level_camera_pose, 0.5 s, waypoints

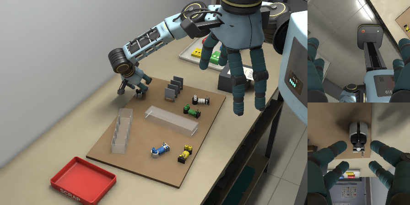R -55 978 1373, 29 82 50, -86 0 51, 33, tips 19 -25 131, 19 24 131, -19 24 131, -19 -24 131. L 126 406 579, 0 100 0, -32 0 95, 112, tips 19 66 131, 19 -66 131, -19 -66 131, -19 66 131. Base. Camera 1040, 0 61 79, 100 0 0
R486745593529582550414500551033t500500500i500500500m500500500r500500500 L532602395500600500468500595112t500500500i500500500m500500500r500500500 B500500500

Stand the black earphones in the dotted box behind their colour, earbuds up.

R486750593529582549413500550033i500501500m500501499r500499500
